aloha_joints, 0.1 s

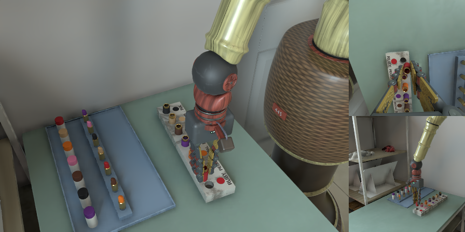R joints -14 25 30 101 -1 24 110, 529 125 865, 1 -1 -100, 100 -7 1, 20. Torso joints 274. Base. Camera 798 549 1480, -31 -68 -67, -91 42 0
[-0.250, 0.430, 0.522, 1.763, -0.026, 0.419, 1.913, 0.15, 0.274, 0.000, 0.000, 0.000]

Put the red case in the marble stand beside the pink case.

[-0.273, 0.428, 0.529, 1.771, -0.014, 0.414, 1.913, 0.12, 0.274, 0.000, 0.000, 0.000]
